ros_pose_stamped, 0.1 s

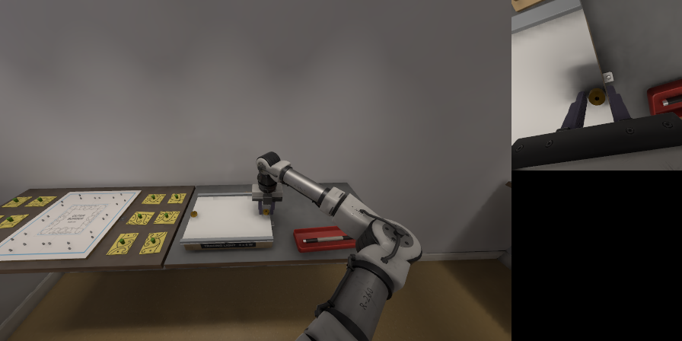R 751 -35 79, 0 0 -100, 0 -100 0, 35. Base. Camera 259 1 589, 84 1 -54, 1 -100 0
pose: {position: {x: 0.7513, y: -0.0346, z: 0.0786}, orientation: {x: -1.000, y: 0.001, z: 0.000, w: 0.001}}
gripper: {position: 0.0348}
base: {forward: 0.0000, left: 0.0000, turn_left: 0.000}

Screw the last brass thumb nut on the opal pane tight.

pose: {position: {x: 0.7513, y: -0.0346, z: 0.0786}, orientation: {x: -0.986, y: -0.164, z: 0.000, w: 0.001}}
gripper: {position: 0.0000}
base: {forward: -0.0001, left: -0.0001, turn_left: 0.000}
